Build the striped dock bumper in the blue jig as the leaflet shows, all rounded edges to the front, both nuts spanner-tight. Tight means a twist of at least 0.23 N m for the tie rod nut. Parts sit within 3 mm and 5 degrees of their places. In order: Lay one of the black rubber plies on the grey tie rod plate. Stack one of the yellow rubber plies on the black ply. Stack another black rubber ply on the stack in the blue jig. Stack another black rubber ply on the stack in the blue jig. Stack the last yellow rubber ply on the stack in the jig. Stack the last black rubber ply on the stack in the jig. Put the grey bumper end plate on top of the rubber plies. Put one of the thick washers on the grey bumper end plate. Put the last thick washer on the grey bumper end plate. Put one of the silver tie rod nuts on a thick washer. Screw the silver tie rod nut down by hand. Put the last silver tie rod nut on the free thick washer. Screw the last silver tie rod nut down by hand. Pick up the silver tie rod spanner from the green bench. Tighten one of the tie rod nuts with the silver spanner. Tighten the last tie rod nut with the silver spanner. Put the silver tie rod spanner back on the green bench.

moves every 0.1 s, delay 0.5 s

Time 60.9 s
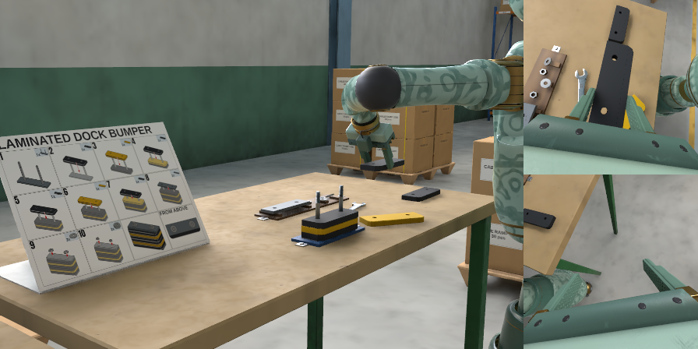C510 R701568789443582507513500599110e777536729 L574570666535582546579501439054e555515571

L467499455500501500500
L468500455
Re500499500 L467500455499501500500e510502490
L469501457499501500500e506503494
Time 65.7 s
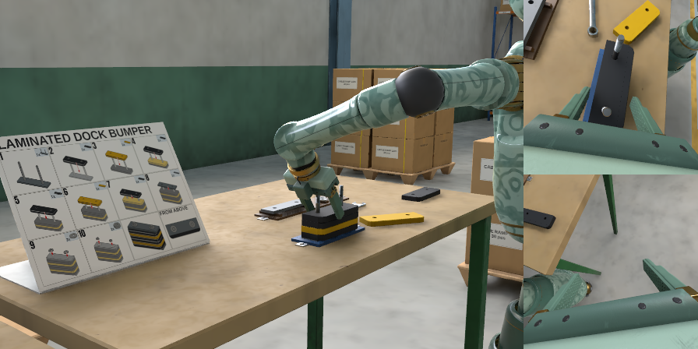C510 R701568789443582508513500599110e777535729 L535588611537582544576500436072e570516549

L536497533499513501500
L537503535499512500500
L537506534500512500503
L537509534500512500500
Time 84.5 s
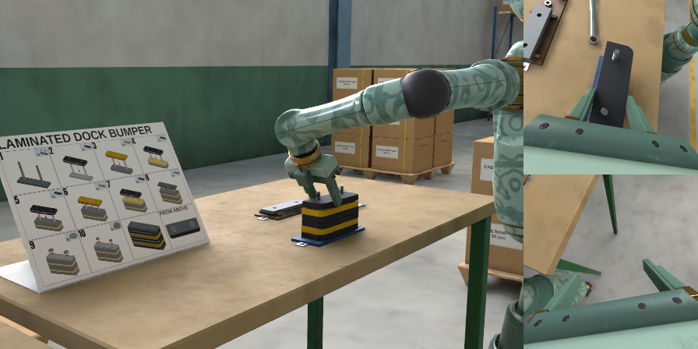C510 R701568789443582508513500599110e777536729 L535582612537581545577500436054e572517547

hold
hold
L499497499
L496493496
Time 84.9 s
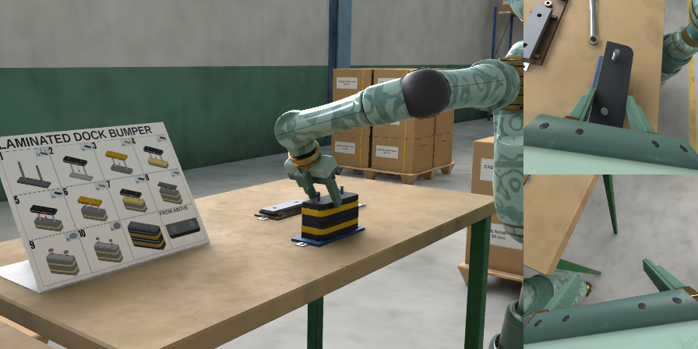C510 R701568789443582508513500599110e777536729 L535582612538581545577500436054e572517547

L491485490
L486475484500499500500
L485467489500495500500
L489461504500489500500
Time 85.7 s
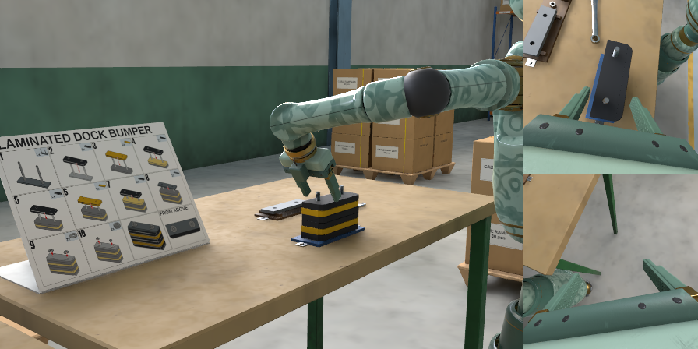C510 R701568789443582508513500599110e777536729 L532576608537581545577500436072e572516547

L502493509500495500500
L501497504
hold
hold
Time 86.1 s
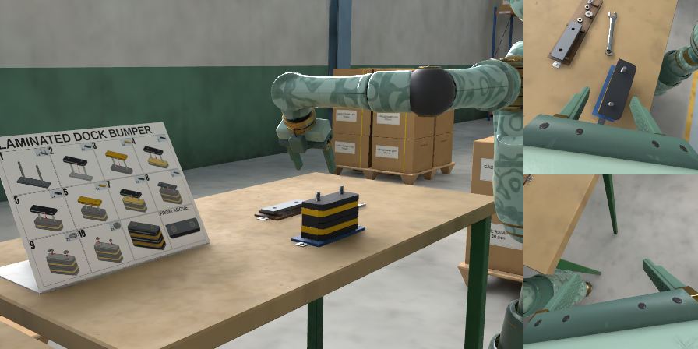C510 R701568789443582508513500599110e777535729 L529561613528582550588500452072e574516545

hold
hold
hold
B500504502
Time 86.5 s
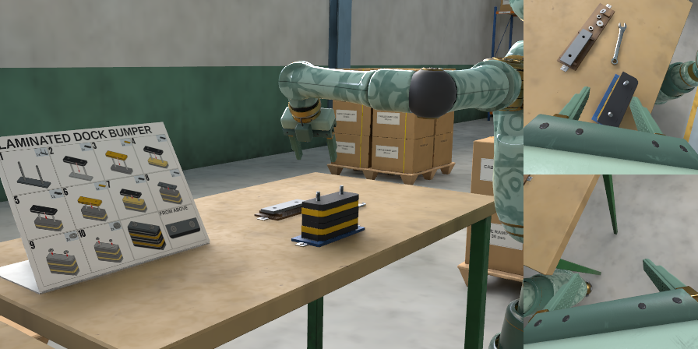C510 R701568789443582508513500599110e777535729 L530557618523582552592500460072e574516545

B499510507
B499517512
B499524516
B498530520
B498536524
B497542527
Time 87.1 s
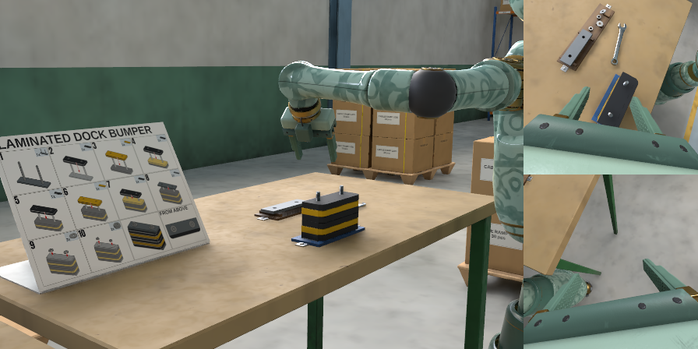C510 R700569789443582507513500599110e776535729 L530557618523582552592500460072e574516544

B497547530
B496550533
B496552535
B496554536
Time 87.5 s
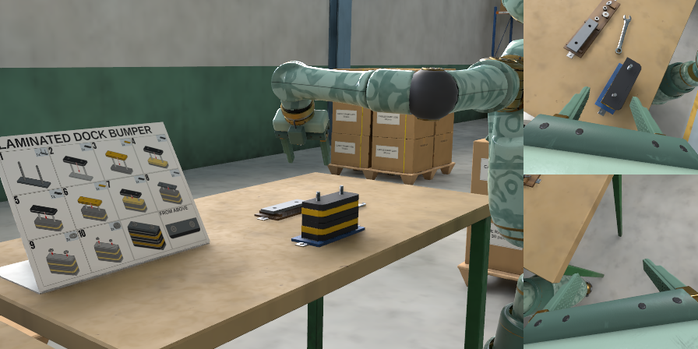C510 R686569782443582505508500600110e765535726 L524558604520582553593500464072e571516532

B496554536
B496554536
B496553535
B496551534
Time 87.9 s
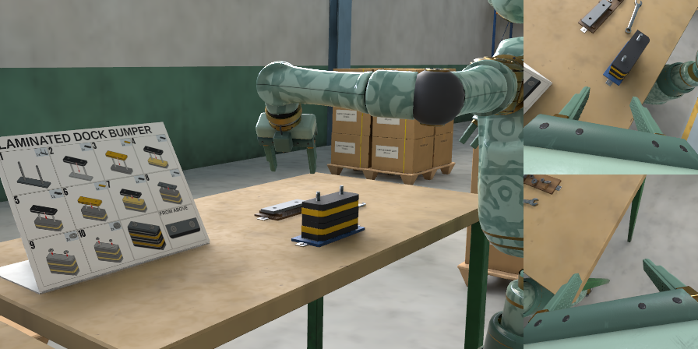C510 R659568767442582500499500600110e743535718 L513558575516582555596500473072e568516508

B496548532
B497544529
B498538525
B498532521
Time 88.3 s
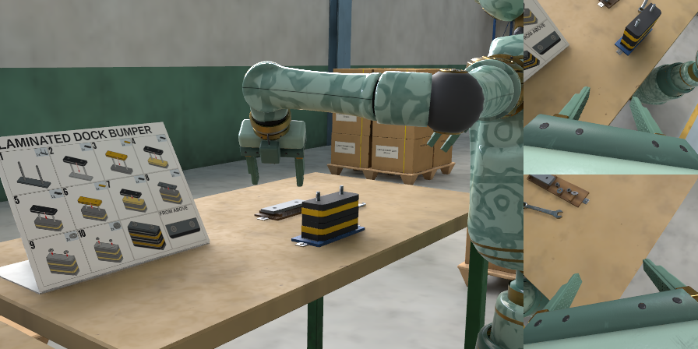C510 R629568747443582493489500599110e718535707 L505558540510582556599500483072e566517479

B498526517
B499519513
B499512508
hold
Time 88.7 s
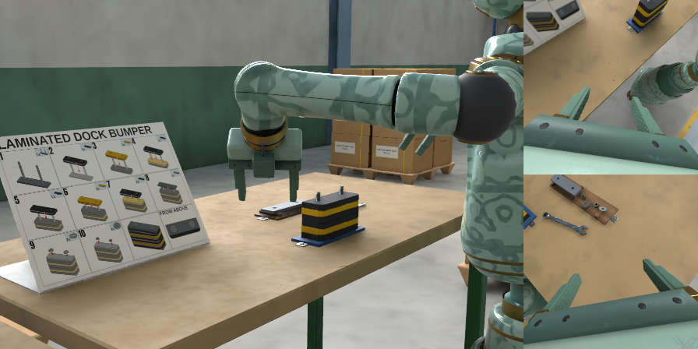C510 R605568725444582488479500598110e697535695 L501558507504582557600500493072e567517454

hold
hold
hold
hold
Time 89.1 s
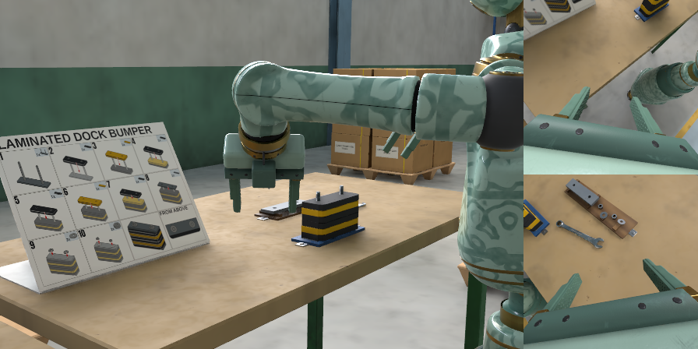C510 R592568712444582485474500597110e685535687 L500558489501582557600500498072e569516439

hold
hold
hold
hold
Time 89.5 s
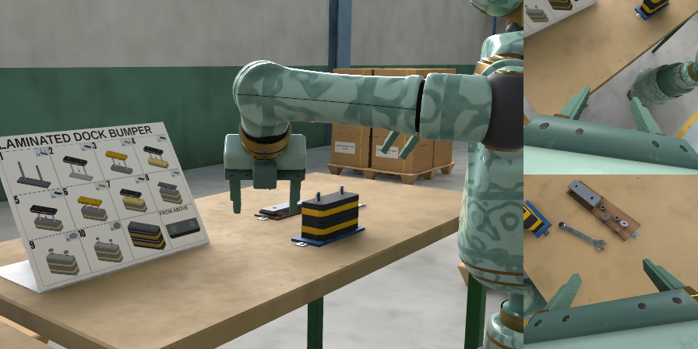C510 R591568711444582485474500596110e684535686 L500557488501582557600500499072e569516438

R499501499499500501500
R497503498498500501500
R495505497497500502500e496507500
R492506496496499503500e494511500
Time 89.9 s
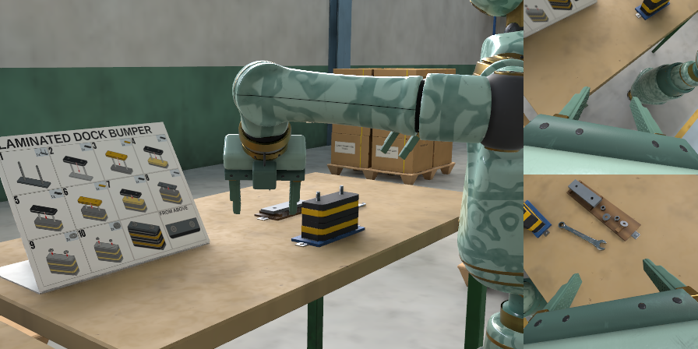C510 R591568711444582485474500596110e684535686 L500558488501582557600500499072e569516438

R490507495495499503500e493512500
R487508494494499504500e491512500
R484509491493499505500e489514500
R481510489493498505500e487514501
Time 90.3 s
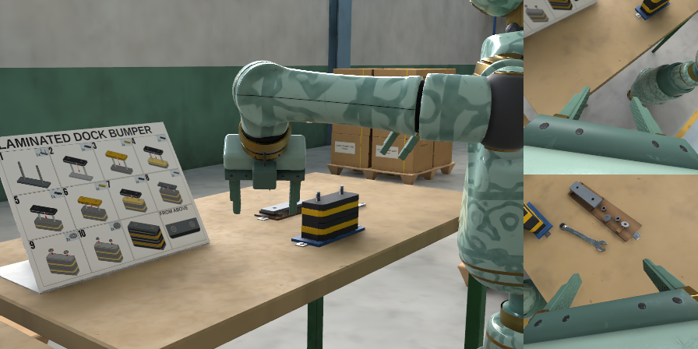C510 R590569711444581483473502596110e684536686 L500558488501582557600500499072e569516438

R477510487492497506500e484516501
R473509485492496506500e480517501
R469507482492495506500
R465505480492494507500
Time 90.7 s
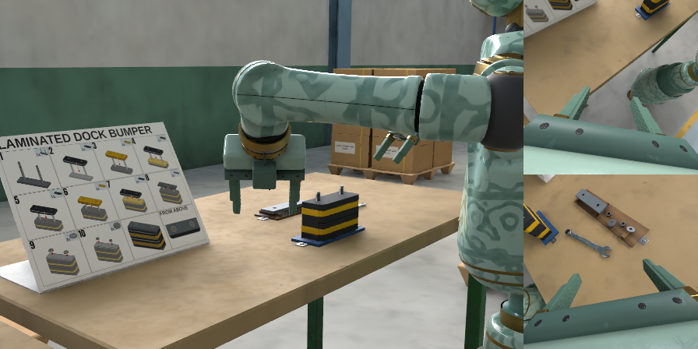C510 R585573708440576476472508596110e681540686 L500557488501582557600500499072e569516438

R462503477493493507500e470513504
R460501474494493506500e468509505
R458499472494492505500e465506505
R459498471495491505500e462502505
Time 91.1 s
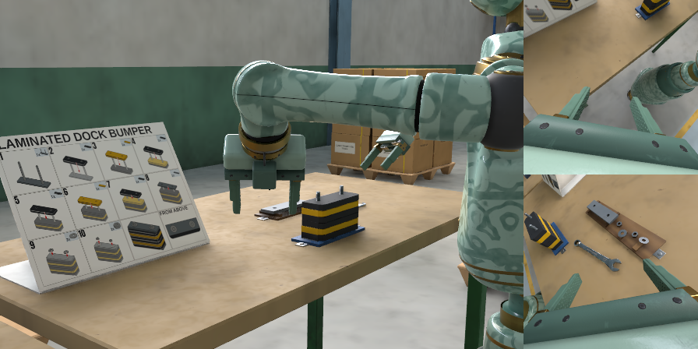C510 R574577702436568464465517592110e674547687 L500557488501582557600500499072e569516438

R460497470497490503500e461498505
R462496470499489502500e460493505
R465495472501489501500e460489505
R468494475503490500500e461484505
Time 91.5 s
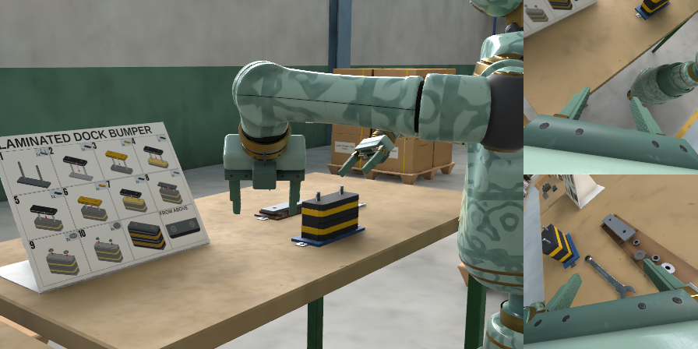C510 R557578691435557450454523586110e661552688 L500558488501582557600500499072e569517438

R472494479505490499500e463480505
R475493484507491498500e465477504
R477492488508492498500e467474503
R480491493509493498500e471472502
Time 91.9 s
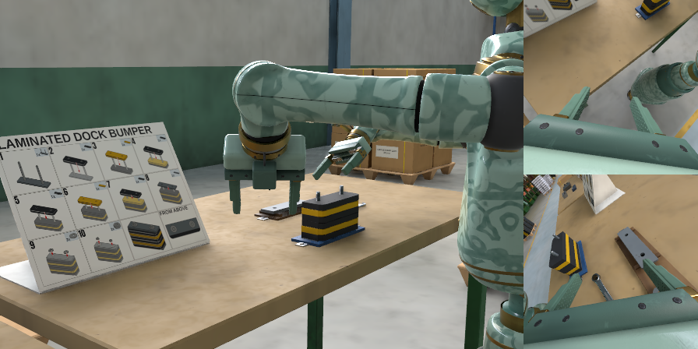C510 R540577678443553437440524576110e643551690 L500558488501582557600500499072e569516438

R483490499510495498500e475471501
R486489504510496498500e478470500
R488488508511497498500e481470499
R490488510511498498500e485471499
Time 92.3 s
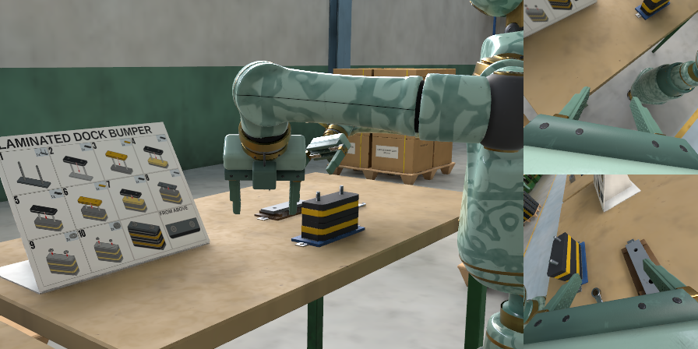C510 R528575669453559434430520568110e627543692 L500558488501582557600500499072e569517438

R492487512510498499500e488474498
R494487514509499499500e490477498
R495487513508500499500e493479498
R496489512507500499500e495483498
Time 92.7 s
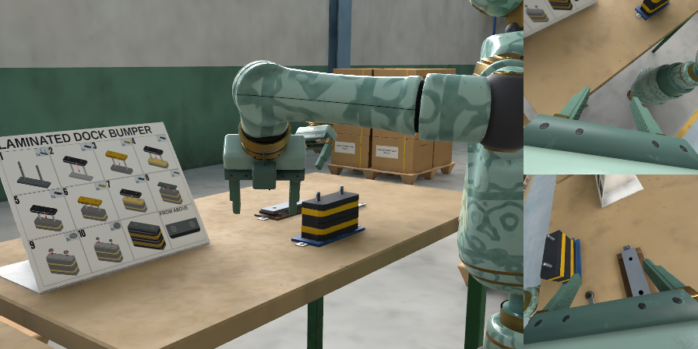C510 R521570669460569440425513565110e616531692 L500558488501582557600500499072e569517438

R497490510506500500500e496486498
R499493507504500500500e498490499
R500496504502500500500
hold
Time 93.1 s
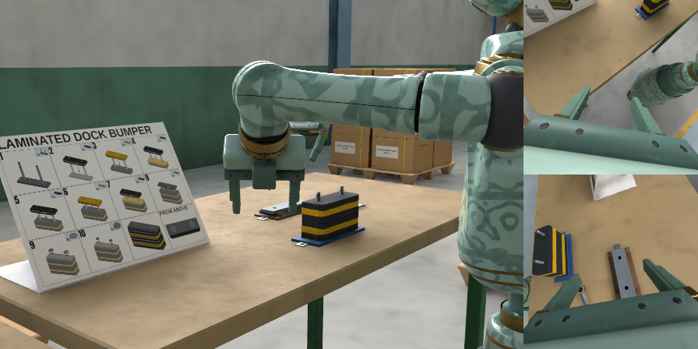C510 R518565674463578450424505564110e610520691 L500558488501582557600500499072e569516438

hold
hold
R501499500
hold
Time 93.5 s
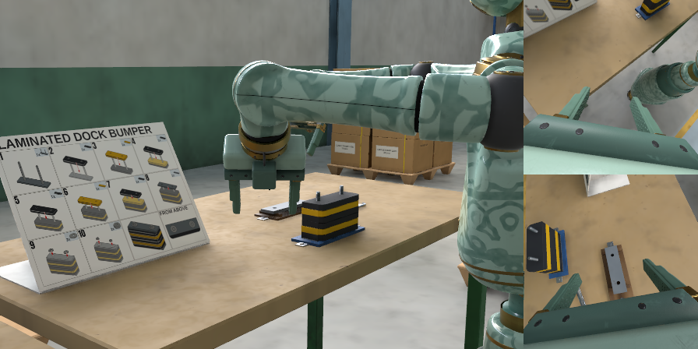C510 R516562678463582456424500564110e608513691 L500558488501582557600500499072e569516438

hold
R501499500
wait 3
R500504499501500500496
R499511498501500500486
R498521496
